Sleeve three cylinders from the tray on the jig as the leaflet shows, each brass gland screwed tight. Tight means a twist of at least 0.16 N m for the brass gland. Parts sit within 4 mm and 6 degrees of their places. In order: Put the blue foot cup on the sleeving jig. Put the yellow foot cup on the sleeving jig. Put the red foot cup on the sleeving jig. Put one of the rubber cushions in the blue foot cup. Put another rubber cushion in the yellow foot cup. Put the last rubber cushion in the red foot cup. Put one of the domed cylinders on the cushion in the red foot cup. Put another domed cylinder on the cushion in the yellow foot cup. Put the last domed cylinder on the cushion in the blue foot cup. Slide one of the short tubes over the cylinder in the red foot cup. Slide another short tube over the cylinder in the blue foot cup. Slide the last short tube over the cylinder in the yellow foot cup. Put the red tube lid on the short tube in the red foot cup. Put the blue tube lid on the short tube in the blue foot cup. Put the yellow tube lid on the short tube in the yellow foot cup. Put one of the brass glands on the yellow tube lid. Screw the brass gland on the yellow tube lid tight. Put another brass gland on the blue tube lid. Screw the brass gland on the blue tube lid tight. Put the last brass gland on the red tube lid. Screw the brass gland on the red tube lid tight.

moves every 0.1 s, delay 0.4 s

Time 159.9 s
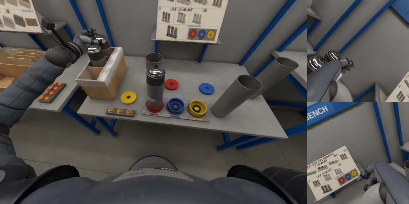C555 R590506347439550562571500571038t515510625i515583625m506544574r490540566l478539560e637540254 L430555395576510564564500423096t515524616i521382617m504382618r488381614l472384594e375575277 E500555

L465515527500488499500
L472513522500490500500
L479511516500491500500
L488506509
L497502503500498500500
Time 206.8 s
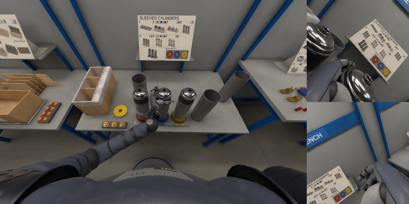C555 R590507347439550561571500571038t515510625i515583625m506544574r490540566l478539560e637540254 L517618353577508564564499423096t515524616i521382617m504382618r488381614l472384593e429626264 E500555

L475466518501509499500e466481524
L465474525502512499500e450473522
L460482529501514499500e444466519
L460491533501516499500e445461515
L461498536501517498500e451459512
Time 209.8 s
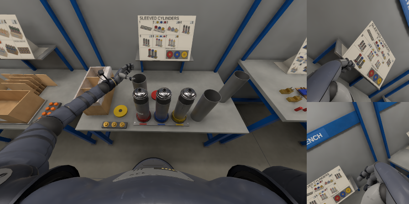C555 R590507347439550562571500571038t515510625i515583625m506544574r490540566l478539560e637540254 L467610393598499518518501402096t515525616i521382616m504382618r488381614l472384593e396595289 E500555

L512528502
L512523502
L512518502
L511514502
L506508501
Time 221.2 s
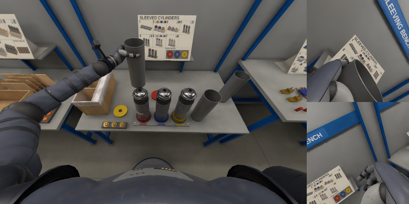C555 R590507347439550561571500571038t515510625i515583625m506544574r490540566l478539560e637540253 L476566393595500530530500405096t507506623i518388618m501390623r487388618l471382592e388575294 E500555

L506463459502493500500e496488501
L505475450e489492493
L504489447501503501500e485495487
L503496446501507501500e481497481
L502500447501510501500e479497476
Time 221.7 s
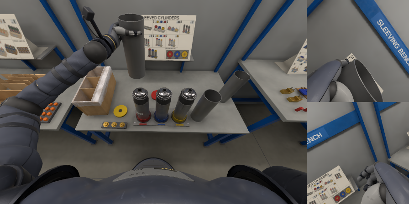C555 R590507347439550561571500571038t515510625i515583625m506544574r490540566l478539560e637540253 L478542386585500552552499415096t507506623i518388618m501390623r487388618l471382592e390572297 E500555

L503500450501513501500e476493473
L502495466501515501500e478485476
L501488485501517501500e481481481
L499488504501517501500e487481488
L497494517501514501500e494483496
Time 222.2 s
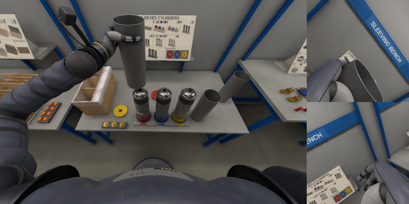C555 R590507347439550561571500571038t515510625i515583625m506544574r490540566l478539560e637541253 L481539355590500544544500410096t507506623i518388618m501390623r487388618l471382592e379570286 E500555

L497506515501508500500e496494497
L498514506e498506496
L499511499e499506497
Le499501499
L500495497501500501500
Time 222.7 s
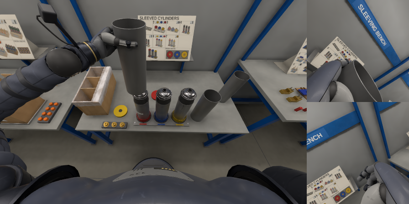C555 R590507347439550561571500571038t515510625i515583625m506544574r490540566l478539560e637541253 L481537353598500518518499402096t506506622i518388618m502390623r488389618l471383593e373563280 E500555

hold
L501497499
L504502500e502503503
L508509502e505508506
L509512502e507513506
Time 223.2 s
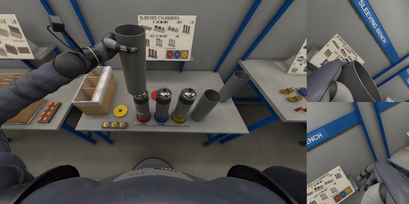C555 R590507347439550561571500571038t515510625i515583625m506544574r490540566l478539560e637540254 L481542353599499517517500401096t505506622i518388618m502390623r488389618l471383592e374565280 E500555

L507513500e504512502
L504512499e502509499
L501510497e500507497
L499509496e501506497
L500508497e499505497
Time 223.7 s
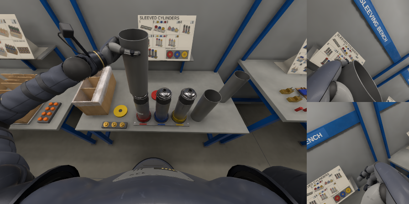C555 R590507347439550561571500571038t515510625i515583625m506544574r490540566l478539560e637540253 L484548355599500517517500401096t505506622i518388618m502390623r488389618l471383592e376571281 E500555

L500508498e500505497
L500509497e500506496
L499510496501500500500e500509494
L497512495e500512491
L496517494502500499500e501516487
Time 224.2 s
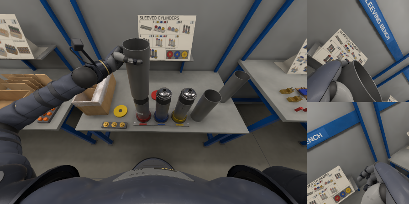C555 R590507347439550561571500571038t515510625i515583625m506544574r490540566l478539560e637540253 L484556355599499517517500401096t505506622i518388618m502390623r488389618l471383592e377577279 E500555

L495523494502500498500e503522484
L496530495502500498500e506527481
L497536496e509529480
L498538497501500500500e511527481
L500538497e513525483
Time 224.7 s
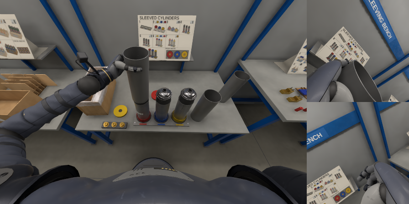C555 R590507347439550561571500571038t515510625i515583625m506544574r490540566l478539560e637541253 L483567354599497517517501401096t506506622i518388618m502390623r488389618l471383592e379587273 E500555

L501537498501500500500e514523485
L501538498
L501538498
L501537497e517521486
L501532497e518520487
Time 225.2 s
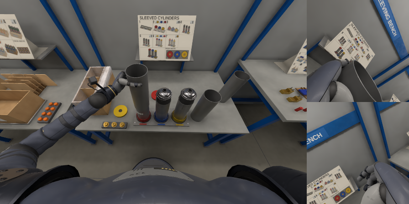C555 R590507347439550561571500571038t515510625i515583625m506544574r490540566l478539560e637540253 L481590353598495517517502401096t506506622i518388618m502390623r487389618l471383592e386603262 E500555

L501531497e517517489
L501526497e511510494
L501511499e507505499
L501509498e505503499
L501507498e503502499
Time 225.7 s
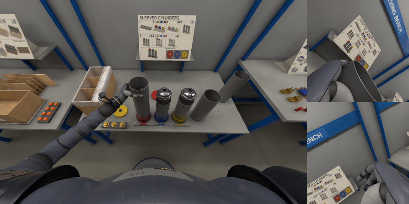C555 R590507347439550561571500571038t515510625i515583625m506544574r490540566l478539560e637540254 L481612353598495517517502401096t506506622i518388618m502390623r487389618l471383592e395613255 E500555

L501504498e503502500
L501503498e502502500
L500502498e501500501
Le500499501
L501500499t506464501l500502502
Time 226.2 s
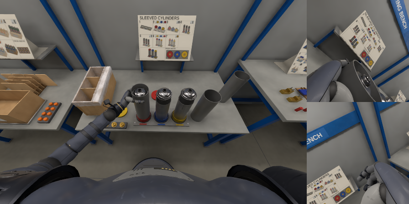C555 R590507347439550561571500571038t515510625i515583625m506544574r490540566l478539560e637540253 L482620354598495517517502402096t505506622i518388618m501390623r487389618l471383592e398615254 E500555

hold
hold
Rt500495500i500507499m500501503r500500501
Rt500481499i502522496m499508519r500501512l500500502
Rt500466492i504535489m497540539r497521540l499506527
Rt499463485i505533487m497573533r496561546l495537545 Lt504464501l501502502
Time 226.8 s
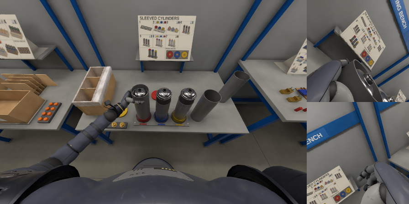C555 R590507347439550561571500571038t515510625i515583625m506544574r490540566l478539560e637541254 L481622354598495517517503402096t508506623i519388618m502390623r488389618l472383593e399616254 E500555

Rt500471482i504526485m497575513r494587524l488574529
Rt499486489i503514491m502549496r499564502l491580497
Rt501495494m502521492r502529492
Rt501498498r503512493l501519484
Rl501505494 L501497499500500501500
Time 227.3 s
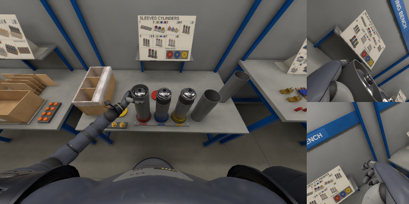C555 R590507347439550561571500571096t514469612i520623612m502609616r485595616l471572606e637541254 L481621354598495517517503402096t507506623i519388618m502390623r488389618l472383593e399616254 E500555

Rm500501500
hold
hold
L500496499
Lt504464501r500504501
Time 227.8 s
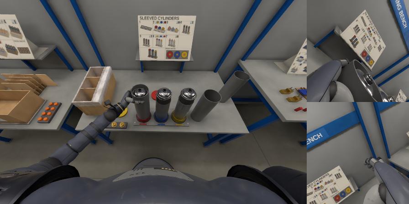C555 R590507347439550561571500571096t515464606i521630607m504630608r488630605l469625584e637541254 L481621354598496517517502402096t507506623i519388618m502390623r488389618l472384593e398616254 E500555

L501497499
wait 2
Rt500505505i500494505m500495505r500495505l501496505 L500500499t502482502i501508503m501506501r500502501l500501501
Lt501500500i500500501m500501500r500500501l501500500
Ri500494505m500494505r500495504l502496505 L501499499t500501500i500498499m500498499r500498499l500499499
Rt500503503i500496503m500495503r500496503l501497504 Lt500502500i500497498m500497498r500497498l500497497
Rt500503502 Lt500502500i500497497m500496497r500496496
Ri500499500m500499500r500498502 Lt502507499i501490493m501492495r500492494l498493493
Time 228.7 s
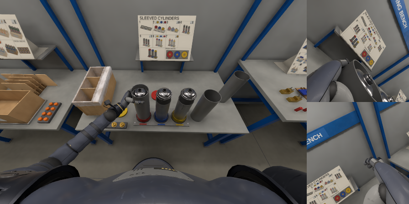C555 R590507347439550561571500571096t515466609i521627610m504628611r488629607l470623586e637541254 L481621354598495517517502401096t507506622i519388618m502390623r488389618l472384593e398616254 E500555

Rt500501500i500498501m500499501 Lt505518492i502488491m501488491r500485489
Ri500501500 Lt510523486i502489493m501491493r500489493l499495494
Ri500500501m499500500 Lt504515490m501497497r500496498l499496495
Rt500504502i500498501m500499500 Lt503503497i501497499m501501501r500503503l499498497
Rt500501501i500499500m500501500 Lt501496503i501501501r500504504l500500499
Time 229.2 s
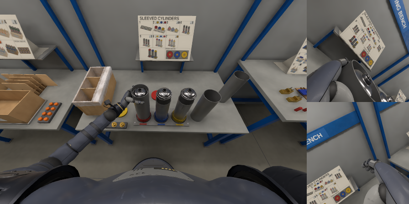C555 R590507347439550562571500571096t515471613i521622614m504623615r488623611l471619590e637541254 L481621354598495517517503401096t507514621i519379613m502383619r488382613l471379588e398616255 E500555

Ri500499500m500499500 Li501503503l501502503
Rt500502502i500498501m500498501 Li500505505l501503504
Rt500499500i500501500m500500499 Li500506505l501504505
Rt500499499i500502499m500501500 Li500505504l502505506
hold
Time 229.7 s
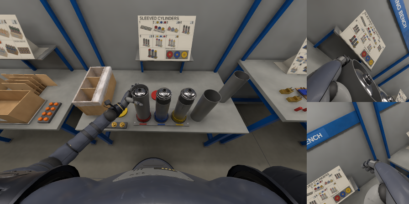C555 R590507347439550562571500571096t515473614i521620615m504622615r488623611l471619590e637541254 L481621354598496517517503401096t514530612i521371608m504378615r488376611l469375583e398616255 E500555

hold
Ll500501501
R497502504 L498495499499500499500
R491507511501499501500 L494485498498500498500
R485516519502498502500 L492474498498500498500
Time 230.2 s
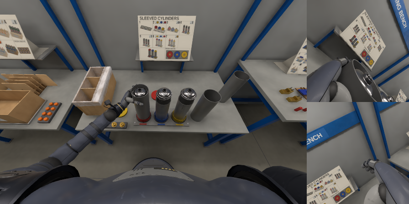C555 R590507347439550561571500571096t515472614i521622614m504622615r488623611l471619590e637541254 L481621354598496517517503402096t515528614i521378614m504378615r488377612l471381590e398616255 E500555

R480526526503498503500 L492466499
R481533531503498503500 L494459500
R486536534503499504500 L497453500
R493537536503500504500 L495452501499499502500
R500537538503500503500 L488455502499496504500
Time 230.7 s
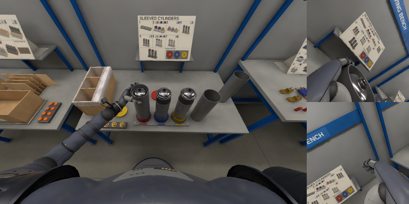C555 R585512353437547561569500572096t514472614i521622614m504622615r488623611l471619590e637542257 L479613353598494517517500401096t515528614i521379614m504378615r488377612l471382591e391610256 E500555

R505537539503500503500 L476460503499493506500
R509536539503501504500 L465467504498491508500
R511534539503501503500 L459471503498490509500
R513534539503501503500e494508518 L457473501497489510500
R515534539503502503500e493508519 L457474499496489510500
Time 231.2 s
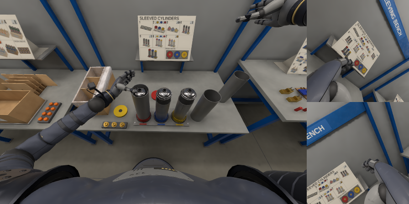C555 R580532373433540562568500573096t514472614i521622614m504622615r488623611l471619590e635546263 L474588354598499522522499402096t515528614i521379614m504378615r488377612l471382591e377593261 E500555

R517534538504502503500 L457474497496489510500
R518536535504502504500 L457475495496489509500
R519540531504502504500 L457476493495489509500
R519544521504501505500 L457477491495489509500
R518547507505501505500 L457477490494489509500
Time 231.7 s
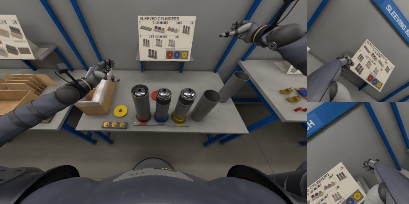C555 R586549393431533565569500573096t514472614i521622614m504622615r488623611l471619590e633550271 L453575356591516539539499408096t515528614i521379614m504378615r488377612l471382591e365570255 E500555

R516544491505501505500 L460479489494490508500e504460471
R512538477504500505500 L464482489495491507500e506464472
R508530469504499504500 L468485489495492506500
R505526464503499504500 L474490491495493505500
R503523461503499503500 L479492494496494504500
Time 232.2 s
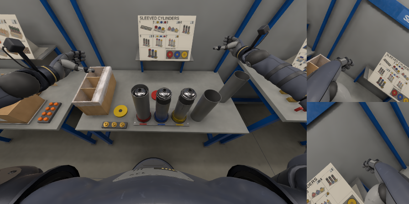C555 R596575405429521568569500572096t514472614i521622614m504622615r488623611l471619590e628566275 L425561352574538556560499420096t515528614i521379614m504378615r488377612l471382591e362537236 E500555

R501521459503498503500 L486495496498497503500
R501520457503498503500
R501520455503498503500
R500522453503498504500
R500522452503498504500
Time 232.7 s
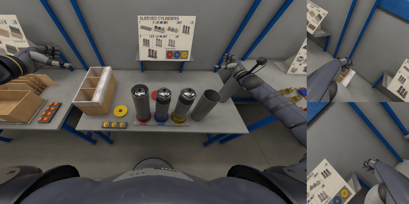C555 R599590386427512568568500573096t514472614i521622614m504622615r488623611l471619590e629583255 L410555347562549561571499429096t515528614i521379614m504378615r488377612l471382591e366522227 E500555

R500522453503498503500
R500521461502498503500e488511464
R500521472502498503500
R500517484
hold
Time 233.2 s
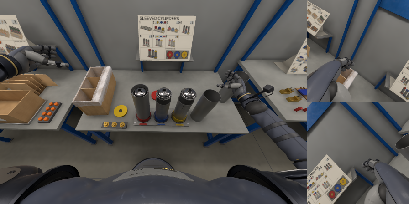C555 R599601361425504566566500575096t514472614i521622614m504622615r488623611l471619590e625592230 L409555347562550561570500429096t515528614i521379614m504378615r488377612l471382591e366522227 E500555

hold
hold
hold
hold
hold
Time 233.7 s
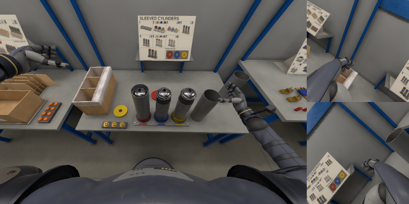C555 R599608350423500564564500577096t514472614i521622614m504622615r488623611l471619590e622595223 L409555347562550561570500429096t515528614i521379614m504378615r488377612l471382591e366522227 E500555

R500500500 L499502501
L499502502
L499501501
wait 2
R499512500
R499525501
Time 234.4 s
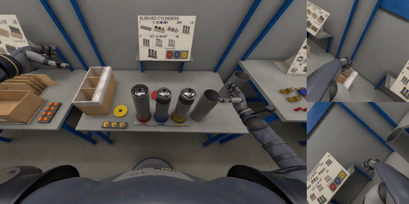C555 R599608350423500564564500577096t514472614i521622614m504622615r488623611l471619590e622595223 L409556347562550561570500429096t515528614i521379614m504378615r488377612l471382591e366522227 E500555

R498532502
R497534503
R495535504
R492533506
R491528507
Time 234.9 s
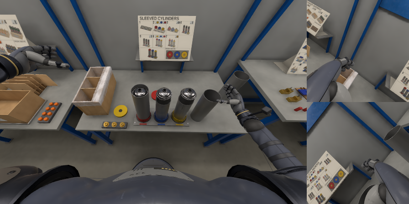C555 R599615350423500564564500577096t514472614i521622614m504622615r488623611l471619590e619600224 L409556347562550561571500429096t515528614i521379614m504378615r488377612l471382591e366522227 E500555

R491523508
R491519508
R491514507
R495508504
hold
